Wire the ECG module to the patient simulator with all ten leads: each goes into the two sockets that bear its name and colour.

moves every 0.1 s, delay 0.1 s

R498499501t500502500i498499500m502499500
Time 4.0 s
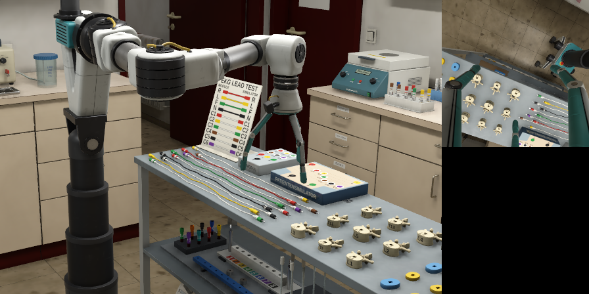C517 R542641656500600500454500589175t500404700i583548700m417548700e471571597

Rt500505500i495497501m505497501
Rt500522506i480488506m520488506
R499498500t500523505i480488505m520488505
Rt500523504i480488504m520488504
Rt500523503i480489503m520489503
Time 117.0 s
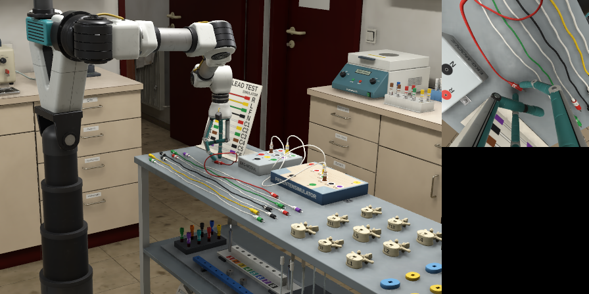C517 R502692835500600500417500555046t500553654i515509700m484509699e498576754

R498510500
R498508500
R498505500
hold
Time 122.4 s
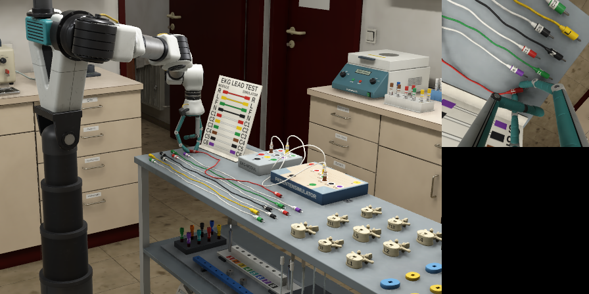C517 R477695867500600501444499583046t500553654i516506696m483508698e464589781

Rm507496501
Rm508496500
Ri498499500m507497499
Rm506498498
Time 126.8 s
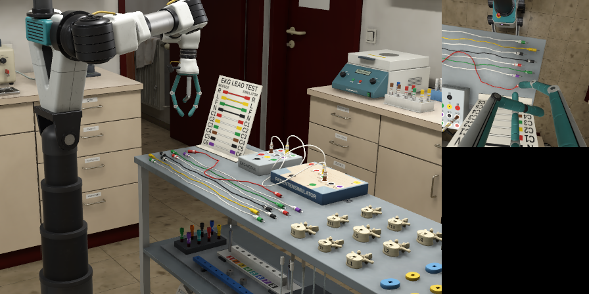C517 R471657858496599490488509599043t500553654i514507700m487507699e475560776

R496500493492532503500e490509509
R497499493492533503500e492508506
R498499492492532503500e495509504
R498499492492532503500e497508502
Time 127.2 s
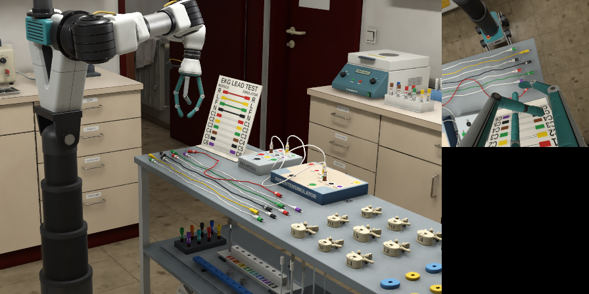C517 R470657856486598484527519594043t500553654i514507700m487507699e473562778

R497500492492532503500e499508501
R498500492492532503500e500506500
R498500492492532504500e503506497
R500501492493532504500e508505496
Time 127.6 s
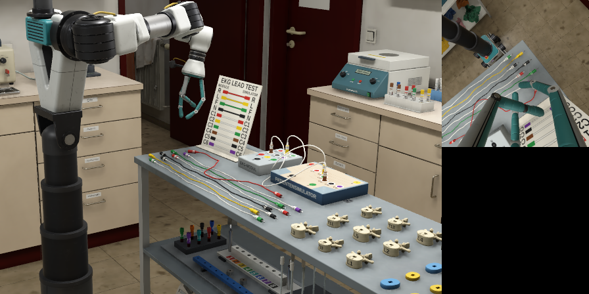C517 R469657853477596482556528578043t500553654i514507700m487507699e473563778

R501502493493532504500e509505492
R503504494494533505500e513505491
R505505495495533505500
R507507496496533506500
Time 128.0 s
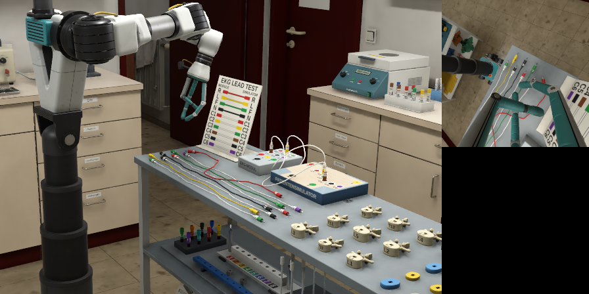C517 R469658851465593486580537547043t500553654i514507700m487507699e477564775

R509509496497532506500
R512511498498532507500
R513512499499532507500e522506479
R515515500500533508500e524508477
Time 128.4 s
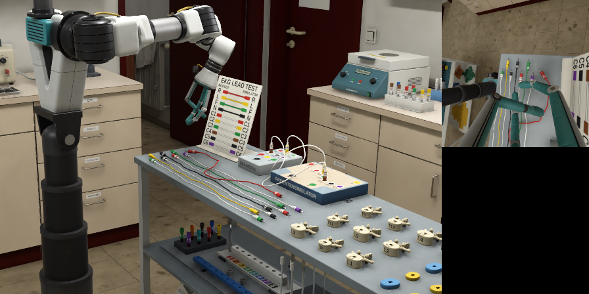C517 R473662851454589500588546507043t500553654i514507700m487507699e487566766

R516516501500533508500e525513472
R517517502501533508500
R517517502502532508500
R516519503502532507500
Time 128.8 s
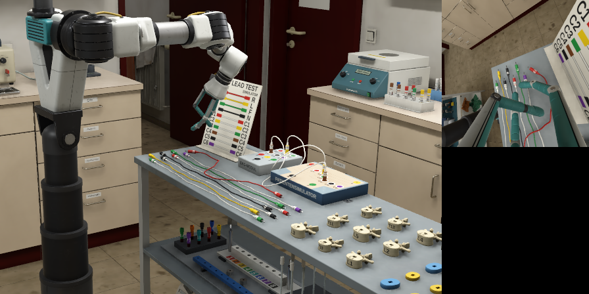C517 R479668853449584521579555472043t500553654i514507700m487507699e496569756

R515521504502531507500e518518473
R512528508501526506500
R508535512501519504500
R503534514501511502500
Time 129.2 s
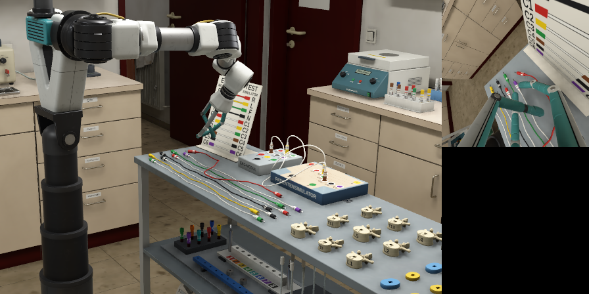C517 R485677857453579538562561450043t500553654i514507700m487507699e500577750

R499529513
R498518508
R498509504
hold
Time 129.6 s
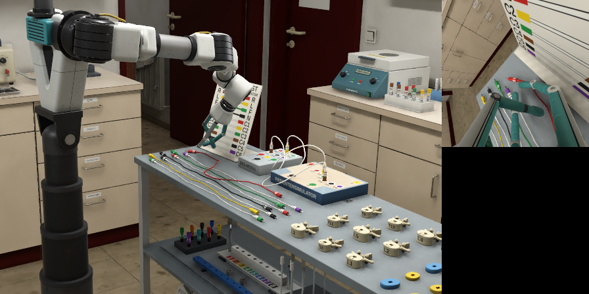C517 R485686861454579541559562448043t500553654i514507700m487507699e497584753

R498500500
hold
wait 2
R497503504500496500500
R495507509500493500500
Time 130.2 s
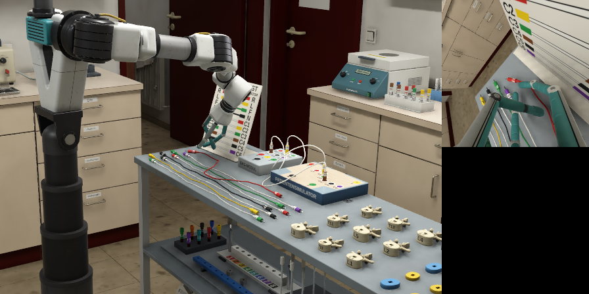C517 R485686861454579541559561448043t500553654i513507700m487507699e496585754

R491512514500490500500
R490514516500489500500
R490513514500490499500
R491511509500493500500
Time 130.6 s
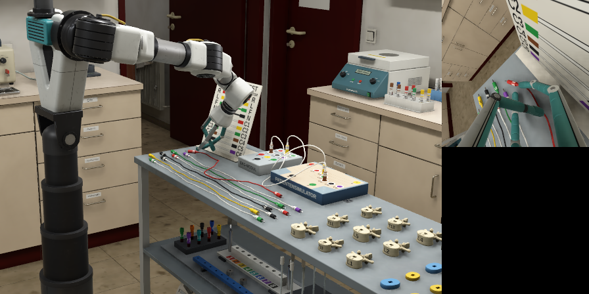C517 R483690865450579536564562454043t500553654i514507700m487507699e487592762

R492509505e460519524
R493509500e472517513
R496507497
Ri500501500
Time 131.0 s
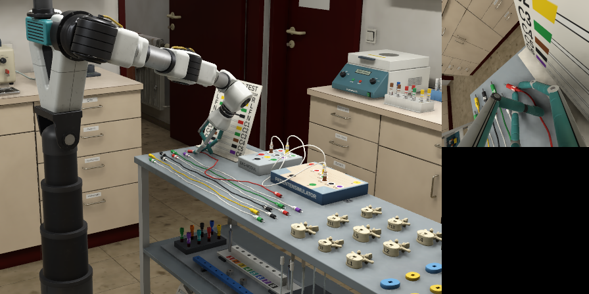C517 R480694868447578533567562459042t500553654i513506699m487506699e471600773

Ri500505501m499504501
Ri500510502m497508503
Ri499514502m496511503
Ri486503499m512500498
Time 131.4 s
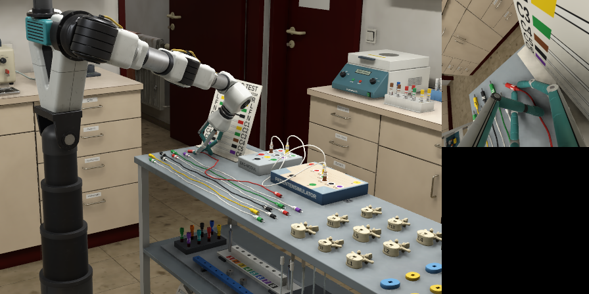C517 R480694867447578533567562459041t500553654i513504699m488505698e471600773

Ri483497494m517495494
Ri488496495m515495494
Ri494502498m510499497
Ri494505499m509502498
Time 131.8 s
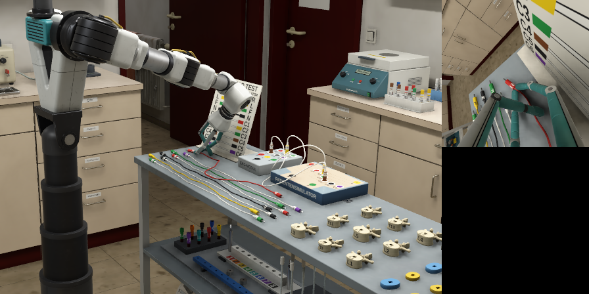C517 R480695867447578532567562459033t500553654i508502697m493502697e471601773

Rm508502498
Ri494504499m507502498
Rm507501498
Ri495504500
Ri496504500m507501498
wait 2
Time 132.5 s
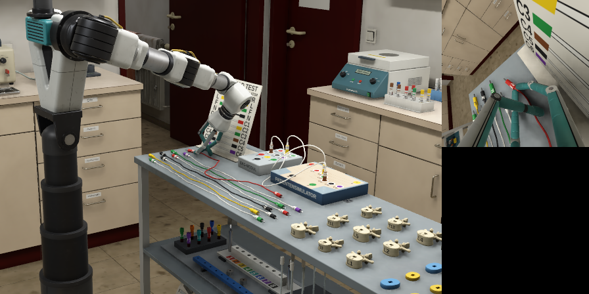C517 R480695867447578532567562459033t500553654i508503697m493503697e471601773

R504488498499499497500e524493484
R508478495498499496500
R513466489496497493500i493501498m507499497
R519454483495495489500i489497496m509497496
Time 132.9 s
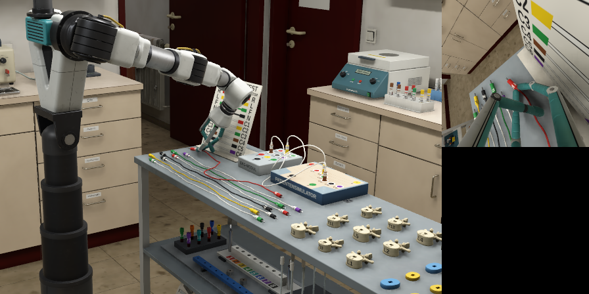C517 R482691866449581530569559458035t500553654i509507698m494505697e477599769

R524446482493492483500i487496495m510497496
R527449481492489477500i486496495m511498496
R526457482491487473500i486496495m512499496e511449499
R526465483491487470500
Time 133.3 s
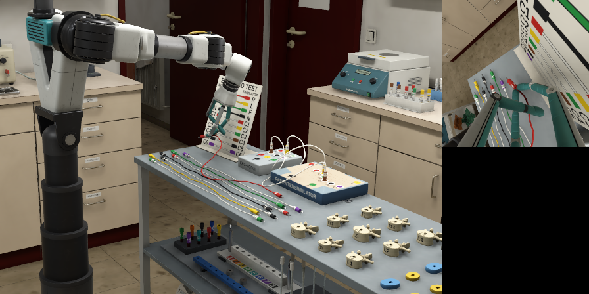C517 R494673858470594517586535464034t500553654i508506698m494504696e492580760

R526469483490487469500
R526472482491487469500
R526474482492486469500
R528478481493486469500
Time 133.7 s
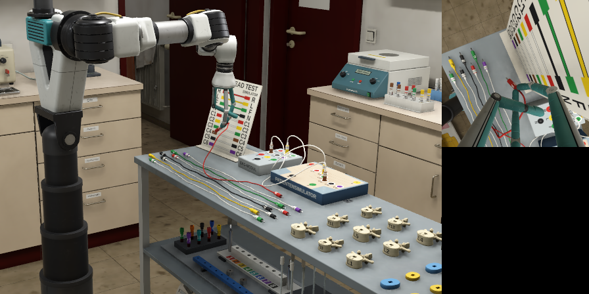C517 R507663851505600505597496477034t500553654i508506698m494504696e493564760

R528483480495487468500
R530488479496487468500
R530493477498487468500e508488487
R532498476499487468500e515507481
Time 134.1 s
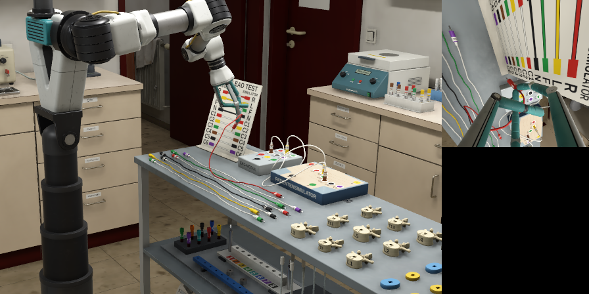C517 R520658844543590504590458494034t500553654i508506698m494504696e494555757

R533502476501486468500e522527474
R533508476502486468500e523538471
R529515479502488472500
R519525485502491480500e513555479
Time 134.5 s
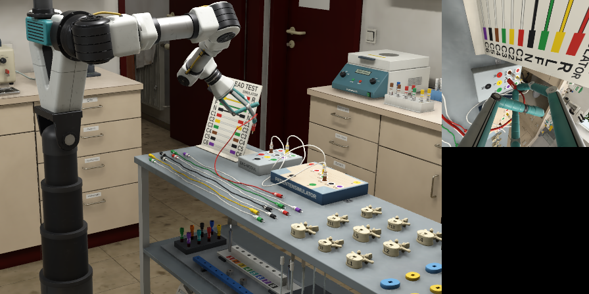C517 R533659837569571513571430505034t500553654i508506698m494504696e500561750

R510531493501495488500e507559483
R504533496500498494500e502555488
R501527498
R499517500
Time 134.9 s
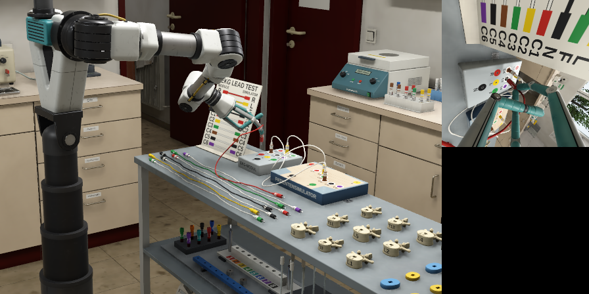C517 R538670834577561518560421509034t500553654i508506698m494504696e503582744

R498508500
hold
R499500500
hold
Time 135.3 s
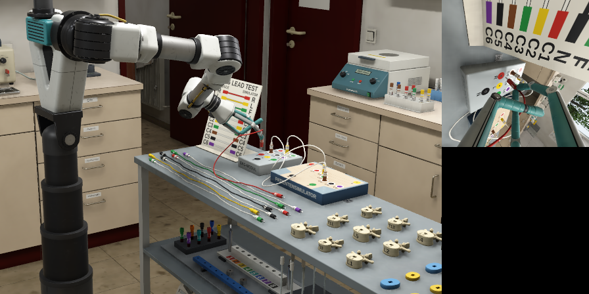C517 R538672834577561518560421509034t500553654i508506698m494504696e502584744

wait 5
R498498501
hold
hold
R499498500
hold
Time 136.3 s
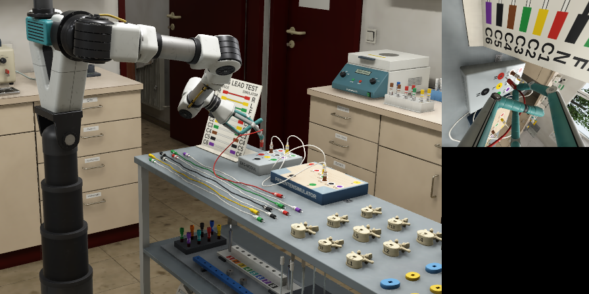C517 R538672835577561518560421509034t500553654i508506698m494504696e502584744

hold
R498501500498500500500
R498503501495500499500
R498504501493500499500
R498504501492500499500
R498505500494500500500
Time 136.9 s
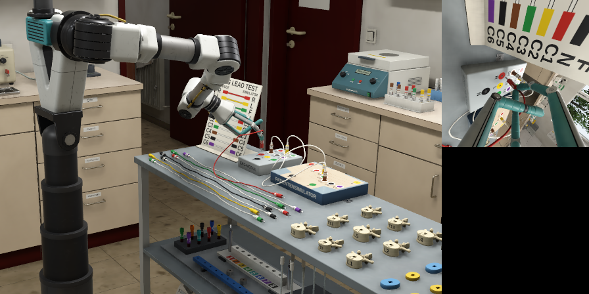C517 R538673835578561515560421513034t500553654i508506698m494504696e501585747

R498505500
R498505500
R498504500
R499504500e499512498
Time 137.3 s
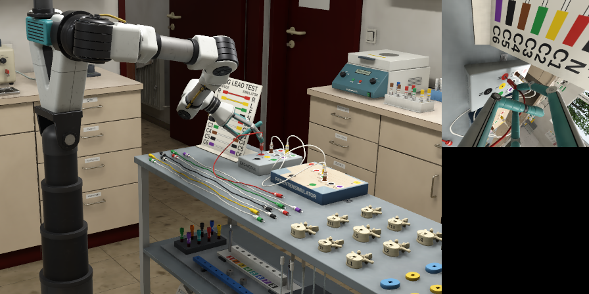C517 R538676834578562512560422516034t500553654i508506698m494504696e500586748

R499503500e499515497
R499503500
hold
hold
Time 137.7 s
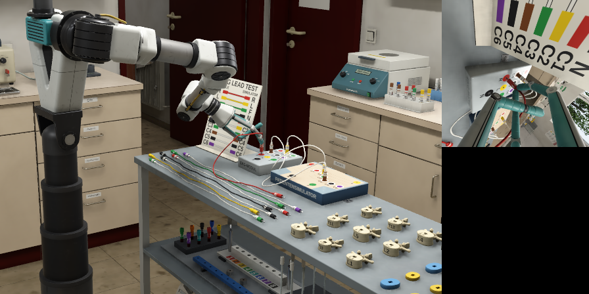C517 R538677834578562512560421516034t500553654i507506698m494504696e500589747

R498504500
R497507499
R496510499
R496512499
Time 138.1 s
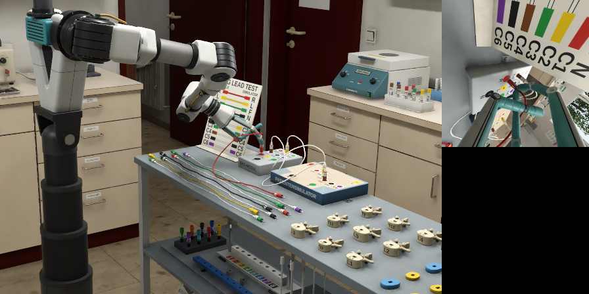C517 R537678834578561512559421516035t500553654i507507698m494506697e499591747

R496513500
R495515500
R495516499i488491495m513492495
R496516499i488488495m513489494
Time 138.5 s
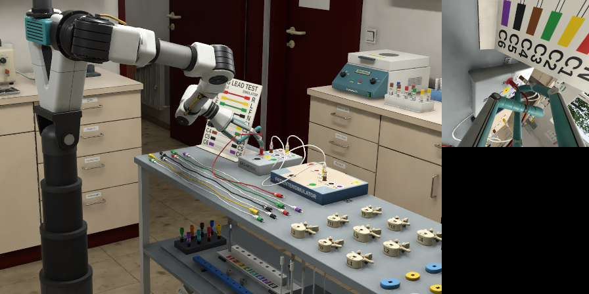C517 R537680834579561512559421516040t500553654i506512698m493511697e498592747

R497513499i488489495m514489494
R497512499i488490495m511493496
R497511499
R497509498
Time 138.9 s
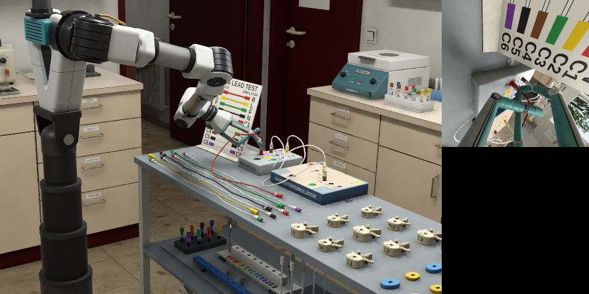C517 R536681834579560512558420516043t500553654i506514698m492514697e498594748

R500504499
R502498499
R504493500e504491498
R505490500m511493496
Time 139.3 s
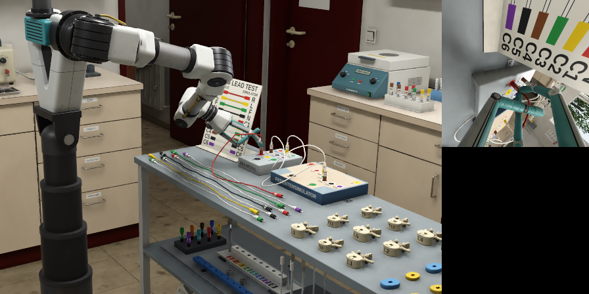C517 R536681834578561512559421516040t500553654i506511698m493511697e498593747

R503492500i489494496m510497497
Ri489498496m509500497
Ri490500497m508502498
R499496499500500499500i491499497m508501498
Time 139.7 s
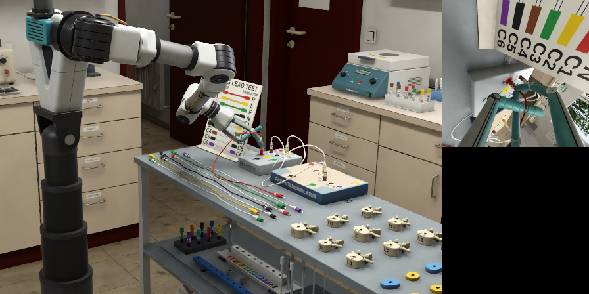C517 R537679835578562512560422516034t500553654i506505697m493506697e499591747

Ri491498497m508500498
R499497500
Ri505503500m494503500
Ri507505500m492505500
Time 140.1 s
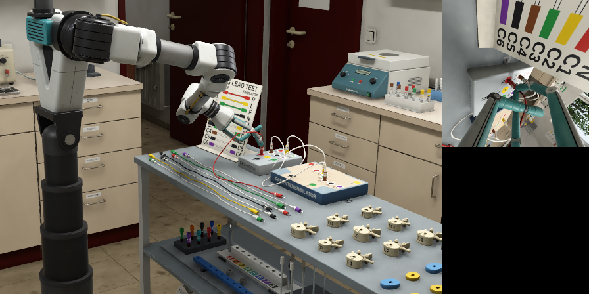C517 R538679834578561512559421516032t500553654i506504697m495505697e499591747

Ri507506499m493505499
Ri504503501m496502501
Ri500499502m500499502
Rm502497502
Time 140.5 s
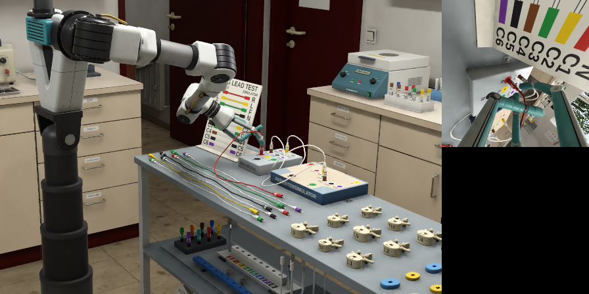C517 R538679834578561512559421516045t500553654i513510697m487509697e499591747

Ri498497501m502498502
Rm501499501
Ri499499501
hold
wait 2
